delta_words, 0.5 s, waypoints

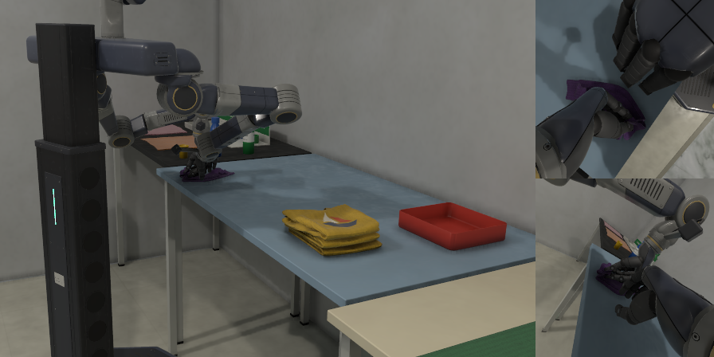R -216 516 2042, -6 91 42, -13 -42 90, 20, tips 15 29 124, 21 64 125, 4 65 125, -13 65 122, -28 67 109. L -269 537 2133, -64 76 -5, -76 -65 -6, 1, tips 15 -37 126, 22 -53 126, 4 -52 126, -13 -47 122, -28 -49 110. Base. Camera 564, 1 25 97, 100 -2 0

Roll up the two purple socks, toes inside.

R right 0 open 1t500500500i500500500m500500500r500500499l500500500 L right 3 down 1 tipright 8 close 1t500502498i500493500m499490500r499483502l498488501 B500500500
